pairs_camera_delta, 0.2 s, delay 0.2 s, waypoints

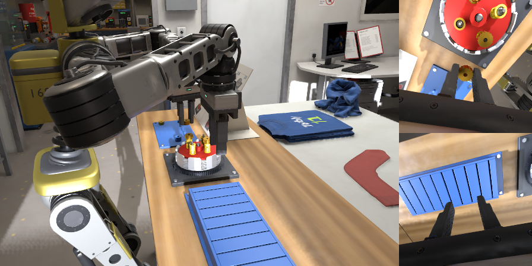R 39 23 653, 2 93 38, -23 -36 90, 40. L -43 -41 1005, 2 93 38, -87 20 -46, 23. Base. Camera 468, -2 -93 -37

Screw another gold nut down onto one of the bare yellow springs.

R: position x=+0 y=+1 z=+0 rotation rx=-0.2 ry=+0.0 rz=+0.0 | L: position x=+20 y=+30 z=-74 rotation rx=-0.5 ry=-15.7 rz=-6.6 grip=-23 | base forward=+0 left=+0 turn_left=+0.0
